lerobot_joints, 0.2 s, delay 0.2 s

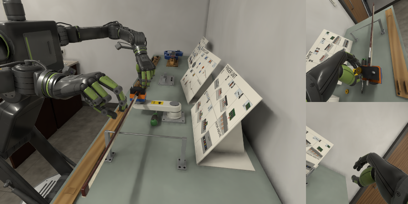R joints 103 83 -111 125 -2 -49 95, 540 -363 269, 72 -8 -69, 68 -9 72, 20, tips 15 29 124, 23 64 125, 7 65 125, -10 40 66, -22 39 59. L joints 94 44 -96 99 94 -50 -3, 514 100 170, 0 0 -100, -55 84 0, 24, tips 16 -27 124, 24 -67 125, 6 -67 125, -10 -41 61, -21 -40 55. Torso joints 459. Base. Camera 673 -737 470, -12 90 -42, 99 14 1
{"right_j1.pos": 102.7, "right_j2.pos": 83.3, "right_j3.pos": -111.5, "right_j4.pos": 125.5, "right_j5.pos": -2.5, "right_j6.pos": -48.6, "right_j7.pos": 95.4, "right_grip.pos": 21, "right_thumb_x.pos": 14.9, "right_thumb_y.pos": 29.2, "right_thumb_z.pos": 123.8, "right_index_x.pos": 23.4, "right_index_y.pos": 63.9, "right_index_z.pos": 125.1, "right_middle_x.pos": 6.7, "right_middle_y.pos": 64.8, "right_middle_z.pos": 124.9, "right_ring_x.pos": -9.7, "right_ring_y.pos": 40.3, "right_ring_z.pos": 65.9, "right_little_x.pos": -21.7, "right_little_y.pos": 39.4, "right_little_z.pos": 59.3, "left_j1.pos": 94.0, "left_j2.pos": 43.9, "left_j3.pos": -95.7, "left_j4.pos": 99.1, "left_j5.pos": 93.7, "left_j6.pos": -49.5, "left_j7.pos": -2.5, "left_grip.pos": 25, "left_thumb_x.pos": 15.6, "left_thumb_y.pos": -27.5, "left_thumb_z.pos": 123.5, "left_index_x.pos": 24.1, "left_index_y.pos": -66.6, "left_index_z.pos": 124.8, "left_middle_x.pos": 5.6, "left_middle_y.pos": -67.1, "left_middle_z.pos": 124.8, "left_ring_x.pos": -10.0, "left_ring_y.pos": -40.7, "left_ring_z.pos": 60.8, "left_little_x.pos": -21.4, "left_little_y.pos": -40.0, "left_little_z.pos": 55.2, "t1.pos": 459.3, "forward.pos": 0.0, "left.pos": 0.0, "turn_left.pos": 0.0}

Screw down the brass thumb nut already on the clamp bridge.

{"right_j1.pos": 102.8, "right_j2.pos": 83.3, "right_j3.pos": -111.4, "right_j4.pos": 125.5, "right_j5.pos": -2.1, "right_j6.pos": -48.5, "right_j7.pos": 95.2, "right_grip.pos": 21, "right_thumb_x.pos": 15.1, "right_thumb_y.pos": 29.2, "right_thumb_z.pos": 123.7, "right_index_x.pos": 23.4, "right_index_y.pos": 63.2, "right_index_z.pos": 125.1, "right_middle_x.pos": 6.7, "right_middle_y.pos": 64.8, "right_middle_z.pos": 124.9, "right_ring_x.pos": -9.7, "right_ring_y.pos": 40.4, "right_ring_z.pos": 66.0, "right_little_x.pos": -21.6, "right_little_y.pos": 39.4, "right_little_z.pos": 59.3, "left_j1.pos": 100.6, "left_j2.pos": 40.7, "left_j3.pos": -103.3, "left_j4.pos": 109.4, "left_j5.pos": 64.9, "left_j6.pos": -57.9, "left_j7.pos": 57.5, "left_grip.pos": 28, "left_thumb_x.pos": 15.7, "left_thumb_y.pos": -26.5, "left_thumb_z.pos": 124.0, "left_index_x.pos": 24.1, "left_index_y.pos": -66.7, "left_index_z.pos": 124.8, "left_middle_x.pos": 6.6, "left_middle_y.pos": -67.5, "left_middle_z.pos": 124.9, "left_ring_x.pos": -10.0, "left_ring_y.pos": -39.1, "left_ring_z.pos": 63.7, "left_little_x.pos": -21.5, "left_little_y.pos": -39.2, "left_little_z.pos": 58.2, "t1.pos": 458.1, "forward.pos": 0.1, "left.pos": -0.1, "turn_left.pos": 0.0}
